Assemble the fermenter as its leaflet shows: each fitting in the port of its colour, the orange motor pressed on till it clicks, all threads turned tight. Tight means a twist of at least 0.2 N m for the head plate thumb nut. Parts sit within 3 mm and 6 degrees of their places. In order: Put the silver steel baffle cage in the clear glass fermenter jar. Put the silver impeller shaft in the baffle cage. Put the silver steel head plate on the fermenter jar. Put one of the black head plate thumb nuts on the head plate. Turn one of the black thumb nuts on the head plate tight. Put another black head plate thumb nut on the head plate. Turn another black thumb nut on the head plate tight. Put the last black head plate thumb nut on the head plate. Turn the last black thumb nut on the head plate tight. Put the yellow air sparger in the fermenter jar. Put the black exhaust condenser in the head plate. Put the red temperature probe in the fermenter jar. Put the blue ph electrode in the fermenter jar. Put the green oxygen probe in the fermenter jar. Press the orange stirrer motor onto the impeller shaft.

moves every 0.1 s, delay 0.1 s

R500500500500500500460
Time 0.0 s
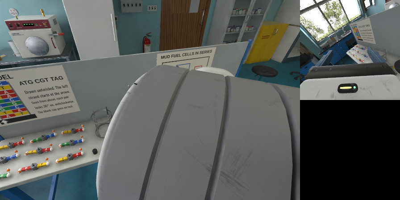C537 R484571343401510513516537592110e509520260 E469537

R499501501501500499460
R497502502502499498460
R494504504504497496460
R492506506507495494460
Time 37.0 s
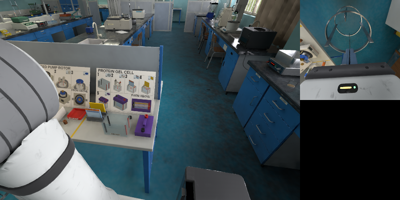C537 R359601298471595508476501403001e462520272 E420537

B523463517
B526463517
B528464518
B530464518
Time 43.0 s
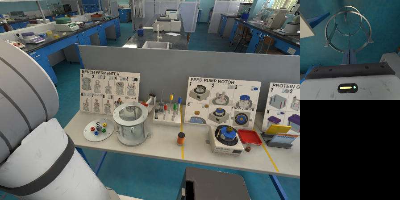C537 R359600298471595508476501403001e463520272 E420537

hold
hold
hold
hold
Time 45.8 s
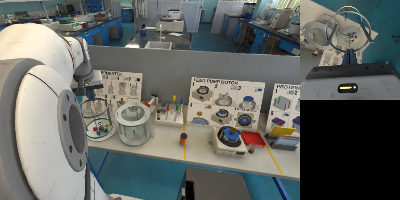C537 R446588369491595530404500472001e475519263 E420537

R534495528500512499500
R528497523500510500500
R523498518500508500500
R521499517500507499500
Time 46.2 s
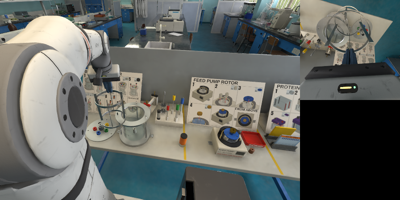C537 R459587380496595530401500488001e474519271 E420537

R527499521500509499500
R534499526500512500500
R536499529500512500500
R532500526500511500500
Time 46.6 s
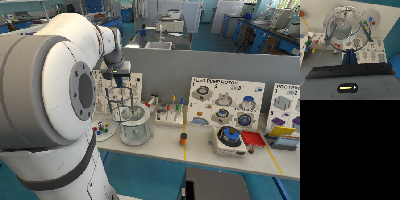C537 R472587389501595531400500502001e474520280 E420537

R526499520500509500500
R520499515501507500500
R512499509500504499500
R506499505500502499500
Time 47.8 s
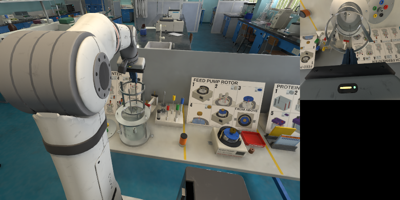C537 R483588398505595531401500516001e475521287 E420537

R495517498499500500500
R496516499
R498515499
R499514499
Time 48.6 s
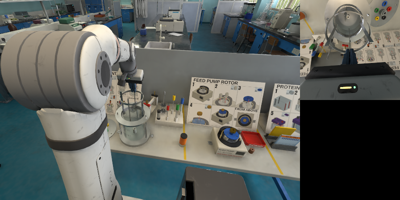C537 R481603398505595530401501515001e475521290 E420537

R500530499
R500529500
R500529500
R501530499
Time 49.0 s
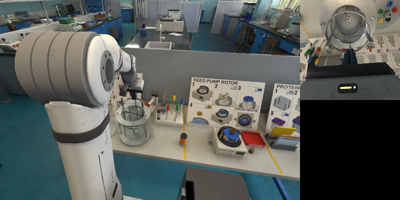C537 R481616398505595530401500515001e475522294 E420537

R501530499
R501529499
R500527499
R500523499
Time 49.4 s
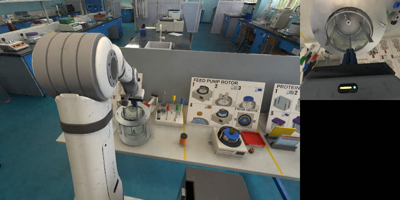C537 R481628397505595530401500515001e475524300 E420537

R500518500
R501511500
R501506500
R500503500
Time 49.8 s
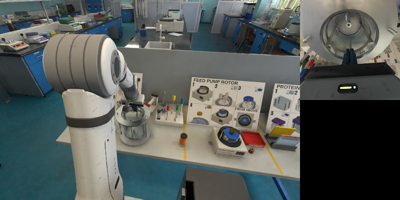C537 R481634397505595530401500515001e475525303 E420537

R500502500
hold
hold
R500499500
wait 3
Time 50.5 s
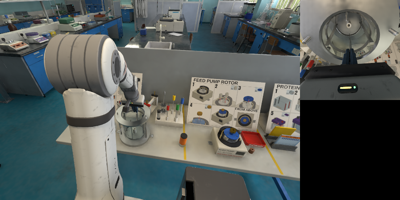C537 R481634397505595530401501515001e475525303 E420537

R500500500500500500511
hold
hold
hold
R500497500
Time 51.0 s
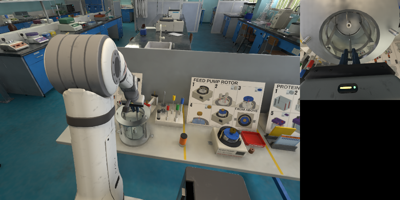C537 R481634397505595530401501515012e475525303 E420537

R500489500
R501480500
R502472500
R504471502500500500512
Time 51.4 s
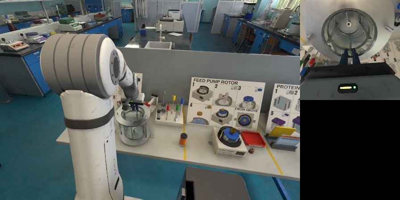C537 R482629397505595530401501515012e475524299 E420537

R508477506
R515486510500501499500
R523491515
R531491520501501500500
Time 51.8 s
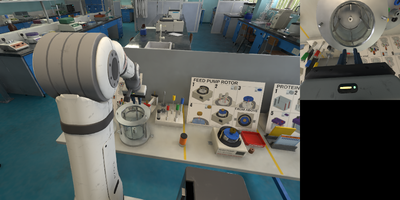C537 R486620400506595530401501516024e477524300 E420537

R539491525502501500500
R544491529
R546491530501502499500
R545492530502502499500
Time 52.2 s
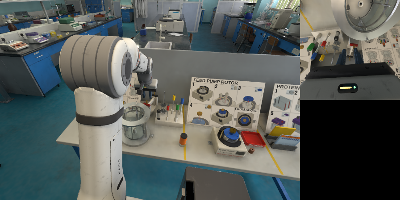C537 R503616411506595531401501517024e482527309 E420537

R543492528
R538495525502501499500
R531503520
R521512514
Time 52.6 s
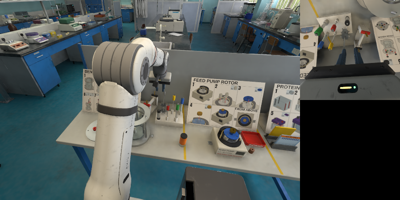C537 R520614422508594533402501519024e489533318 E420537

R511520507
R505524503501501500500
R502522500
R500518500
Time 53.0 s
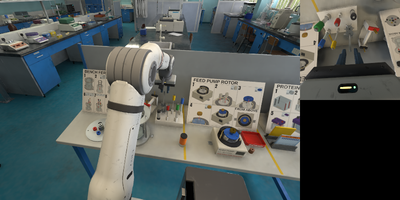C537 R524622425508594534402501520024e492536322 E420537

R499511500
R499506500
hold
R500501500
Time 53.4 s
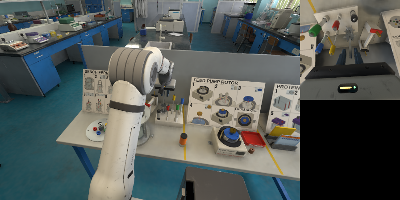C537 R524627425508594534402501520024e492537323 E420537

hold
hold
R499501499499500500492
R498501499499500499476
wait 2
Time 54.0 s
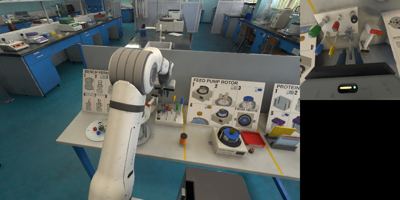C537 R524627425508594533402502520016e491537323 E420537

hold
hold
hold
R500499500
R500491500
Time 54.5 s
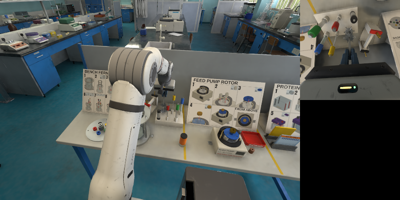C537 R524627425508594533402502520007e491537323 E420537

R500480500
R500465499
R499455499
R495450496
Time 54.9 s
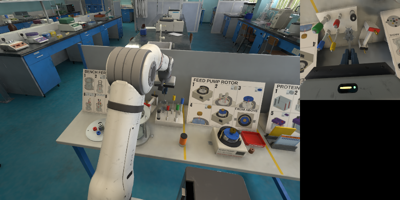C537 R524617425509594533402502520007e490534320 E420537

R490451491
R482454484
R475457479
R470461475
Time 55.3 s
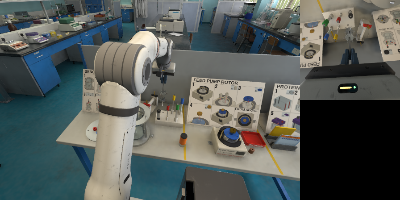C537 R518597420509594533402502520007e485529310 E420537

R468464473
R466468472
R464473470500499501500
R461483467
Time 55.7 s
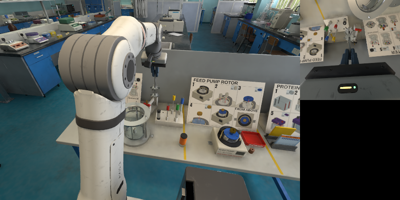C537 R505583409509594533402502521007e479523296 E420537

R460491465
R461499467
R464507470
R470522475
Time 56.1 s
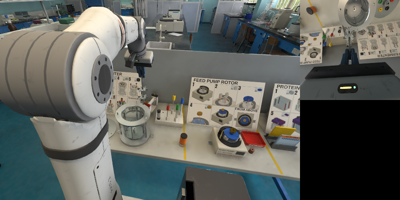C537 R489580395509594534402502520007e475520281 E420537

R476535480
R485545488
R493548494
R498545498500501500500
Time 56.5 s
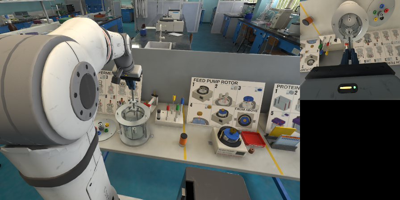C537 R480595388509594534402502520007e474519277 E420537

R500538499
R500528499
R500520500
R500513500
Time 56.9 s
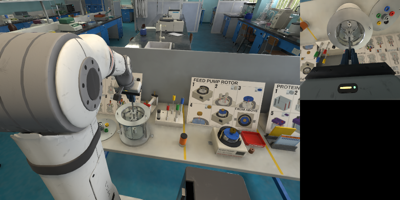C537 R480610387509594534402502520007e474520281 E420537

R500507500
R500503499
R500501500
hold
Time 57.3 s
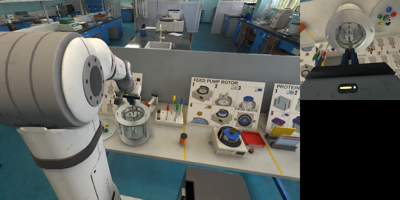C537 R480613387509594534402502520007e474520282 E420537

hold
hold
R499504500
R498508500499500501500
R498510500
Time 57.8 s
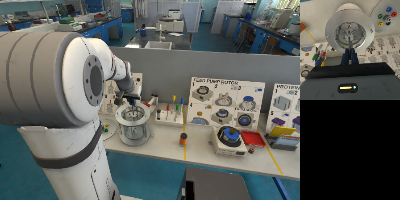C537 R479614388509594534402502520007e474520283 E420537

R500509500
R500511500
R500513500
R500514500
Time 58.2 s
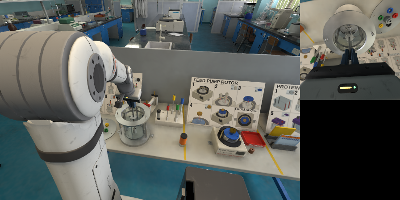C537 R479619388508594533402501520007e474520286 E420537

R500512499
R500508499
R500505500
R500502500
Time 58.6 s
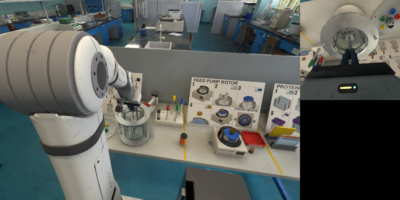C537 R479623388508594533402501520007e474521288 E420537

R500501500
R500500499
hold
hold
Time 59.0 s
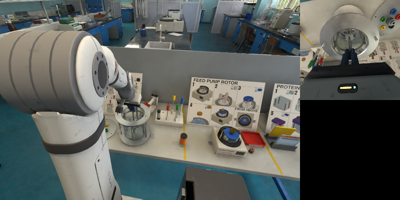C537 R479624388508594533402501520007e474521288 E420537

hold
R500500500500500500513
hold
hold
hold
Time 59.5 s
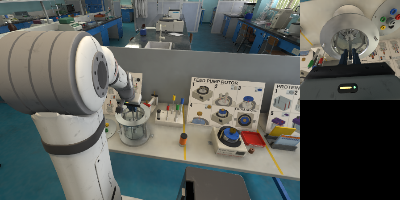C537 R479624387508594534402501520020e474521288 E420537

R500495500
R500487500
R500478500
R500470500
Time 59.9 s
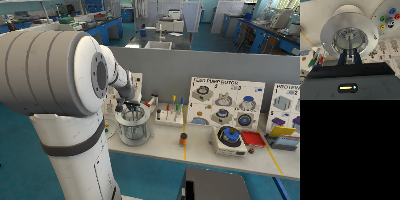C537 R479621388508594533402501520020e474520285 E420537

R496470500500499500500
R490478501499498500500
R485489502499497500530
R482498503500496500500
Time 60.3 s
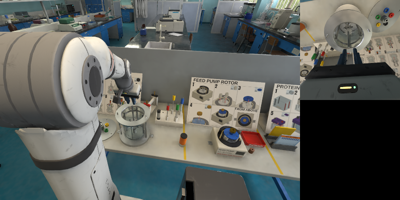C537 R477610388507594533402501519020e474520282 E420537

R477506502500495500500
R470513504499494500500
R462519505499493500500
R457523506499492500500
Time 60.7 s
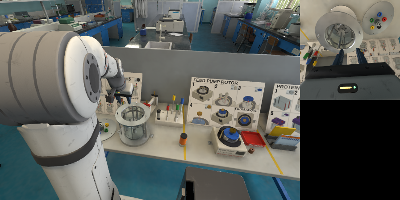C537 R466613389505594533401502511049e472520286 E420537

R455526505499491500500
R456530506499491501500
R459534505499491501500
R463538504499492500500
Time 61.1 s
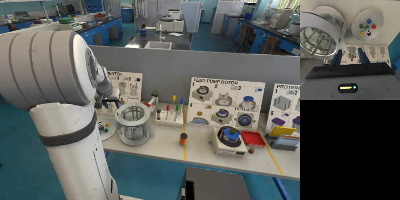C537 R447625392501595532400502499050e466523296 E420537

R467540504499493500500
R470541504499494501500
R475538503499495501500
R479532502500496501500
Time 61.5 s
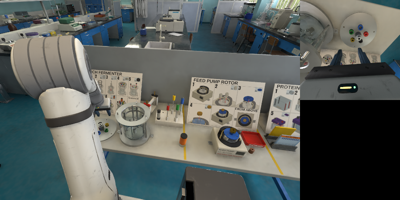C537 R434642393498595530401501489050e459528308 E420537

R483525502500497500500
R488518501500497500500
R491512501
R495507500
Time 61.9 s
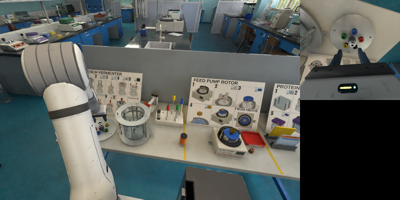C537 R427652394497595530401501484050e455532314 E420537

R497503500
R499502500
R500501500
hold
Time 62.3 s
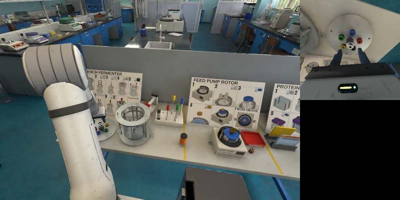C537 R426653394496595530401501484050e454532315 E420537

hold
R500507502
R499514504500499500491
R499519503
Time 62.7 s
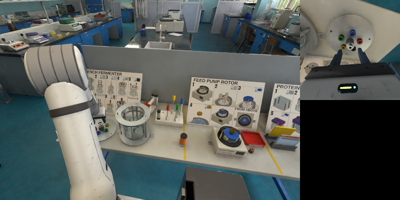C537 R426656395496595530401501484050e454533317 E420537

R499519501
R500518500
R500515500
R500510500
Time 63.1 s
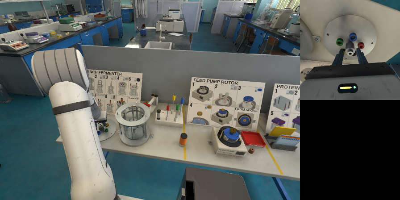C537 R426664395496595530401501483041e452537321 E420537

R500505500
R500503500
hold
hold
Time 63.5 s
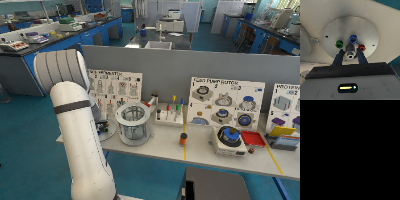C537 R426665395496595530401501483041e451537323 E420537

R500500500
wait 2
R500500500501501500497
R499499500501501500479
R499499500
hold
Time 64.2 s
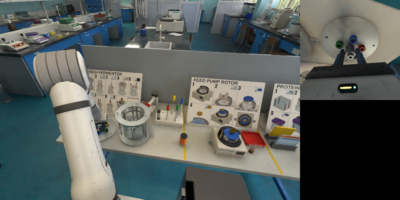C537 R426665395496595531401501484030e451537322 E420537

hold
R500498500
R500490500
R500479500
R500462501
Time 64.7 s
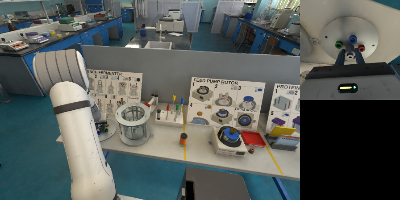C537 R426664394497595530401501484030e452536320 E420537

R500445500
R500438499
R500437499
R500439500
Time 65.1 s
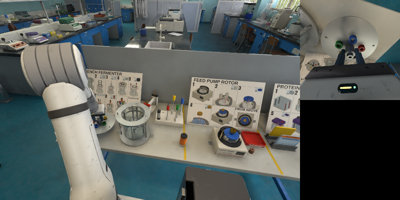C537 R426644395497595529401501484030e457529309 E420537

R500441500501499501500
R503446499
R508454499
R513467499
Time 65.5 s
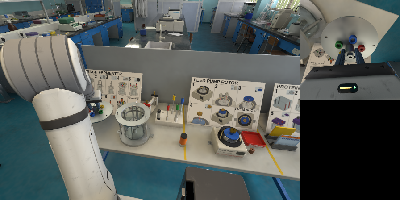C537 R427623394496596529401501483030e462524299 E420537

R517477497
R522482496
R528482495
R536479494
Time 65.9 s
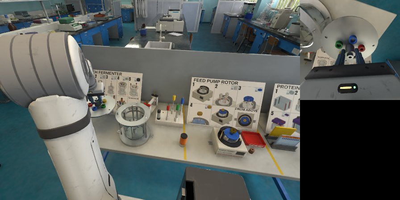C537 R434615393496595530401501483030e466522293 E420537

R542476492
R541475492
R535479494
R527487495
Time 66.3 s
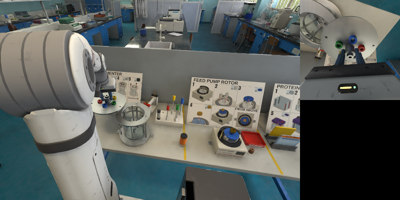C537 R450607391495595530401500483030e471521286 E420537

R523492496
R527496495
R534497494
R538498493
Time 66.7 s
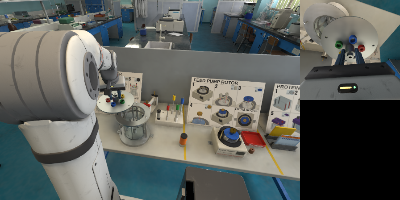C537 R462606389496595529401501483030e473520283 E420537

R537498493501501499500
R529498494
R521497496
R513496497500500500500
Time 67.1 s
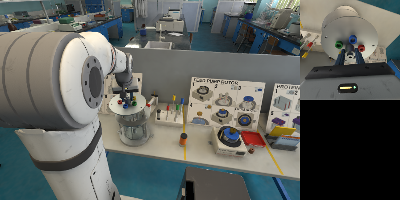C537 R475607387496595530401501484030e474520281 E420537

R508496498
hold
R502496499
hold
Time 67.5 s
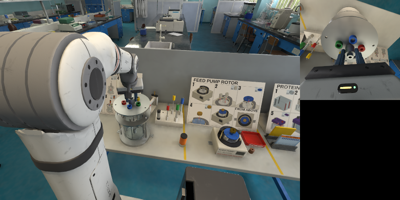C537 R478607386496596529401501484030e475520281 E420537

hold
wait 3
R500495498
R500494498
hold
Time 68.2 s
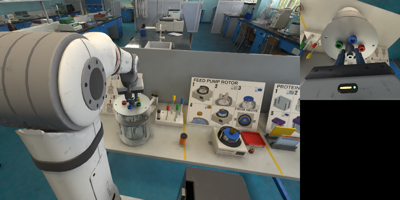C537 R479607386496596529401501484030e475520281 E420537

hold
R500496499
hold
R500497499
R500499499501500500500
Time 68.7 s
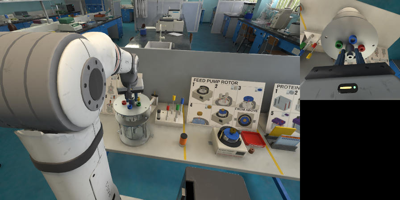C537 R479607386496596529401501484030e475520281 E420537

R500501499
R500501498
R500501499
R500501499
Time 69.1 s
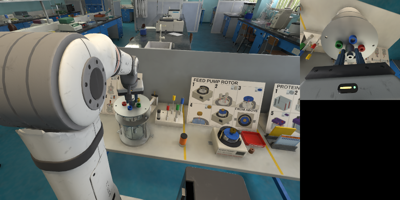C537 R479609386496595530401501484030e475520281 E420537

R500501499
R500501498
R500501498
R500502499
